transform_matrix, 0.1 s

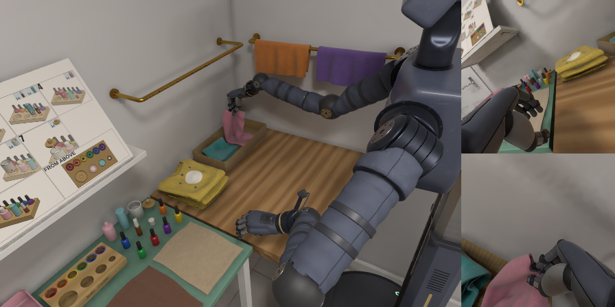R 771 -336 154, 23 3 -97, 96 -18 22, 0, tips 21 36 125, 25 50 126, 3 44 124, -12 47 122, -28 49 109. L 426 207 63, 45 -7 -89, -88 -23 -42, 32, tips 15 -24 124, 21 -70 126, 4 -70 125, -13 -71 122, -28 -73 109. Base. Camera 95 819 858, 43 -70 -58, -88 -47 -8
right matrix: 0.169 0.958 0.232 0.771 0.983 -0.181 0.030 -0.336 0.071 0.223 -0.972 0.154; gripper: 0.000; thumb: 0.021 0.036 0.125; index: 0.025 0.050 0.126; middle: 0.003 0.044 0.124; ring: -0.012 0.047 0.122; little: -0.028 0.049 0.109
left matrix: 0.177 -0.876 0.449 0.426 -0.971 -0.231 -0.068 0.207 0.163 -0.423 -0.891 0.063; gripper: 0.032; thumb: 0.015 -0.024 0.124; index: 0.021 -0.070 0.126; middle: 0.004 -0.070 0.125; ring: -0.013 -0.071 0.122; little: -0.028 -0.073 0.109
base: 0.000 0.000 0.000

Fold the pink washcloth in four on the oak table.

right matrix: 0.177 0.954 0.242 0.765 0.982 -0.189 0.029 -0.335 0.073 0.232 -0.970 0.168; thumb: 0.017 0.058 0.116; index: 0.019 0.036 0.119; middle: 0.004 0.041 0.122; ring: -0.012 0.048 0.122
left thumb: 0.015 -0.023 0.125; index: 0.021 -0.071 0.126; middle: 0.004 -0.071 0.126; ring: -0.013 -0.070 0.121
